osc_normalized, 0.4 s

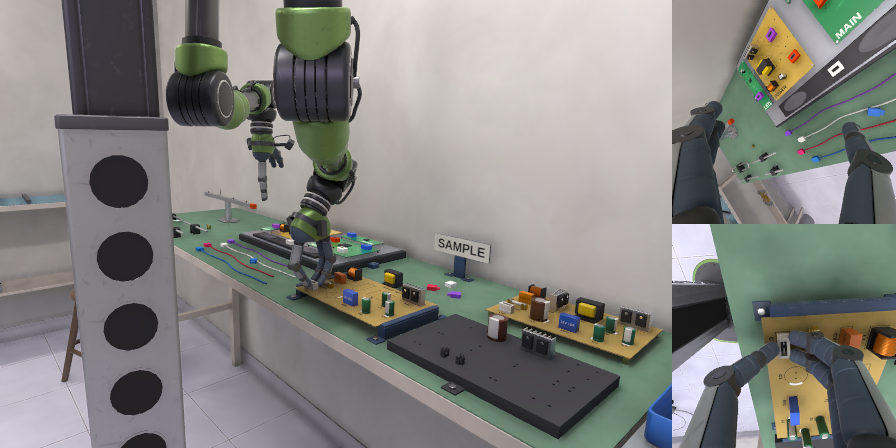R 239 96 47, 4 1 -100, 97 23 4, 9, tips 0 -13 145, 12 13 146, -12 12 147. L 295 492 222, 33 43 -84, -52 -66 -54, 126, tips 0 75 145, 12 -74 147, -12 -74 147. Base. Camera -141 -709 342, 47 86 -19, 88 -47 1

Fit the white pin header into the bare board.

[0.001, 0.002, -0.005, 0.000, 0.000, 0.000, 0.79, 0.000, -0.059, 0.017, 0.000, 0.051, 0.012, 0.000, 0.056, 0.016, 0.000, 0.000, 0.000, 0.000, 0.000, 0.000, -1.00, 0.000, 0.000, 0.000, 0.000, 0.000, 0.000, 0.000, 0.000, 0.000, 0.000, 0.000, 0.000]
